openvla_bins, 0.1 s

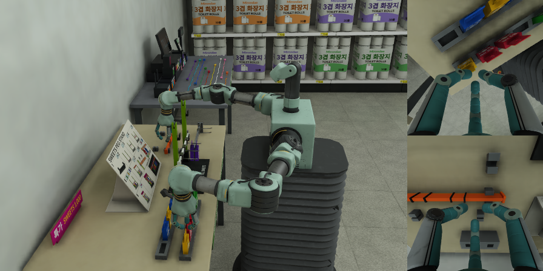R -213 13 2224, -7 89 45, -58 33 -74, 32, tips 0 -24 147, 20 12 147, -21 12 146. L -63 325 1448, 5 79 62, 9 -62 78, 16, tips 0 16 147, 14 -8 147, -14 -8 146. Base. Camera 1052, -3 -90 -44

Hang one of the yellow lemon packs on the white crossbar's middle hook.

128 128 128 128 128 128 58 128 128 128 128 128 128 128 128 128 128 129 131 128 128 128 29 128 128 128 128 128 128 128 128 128 128 128 128
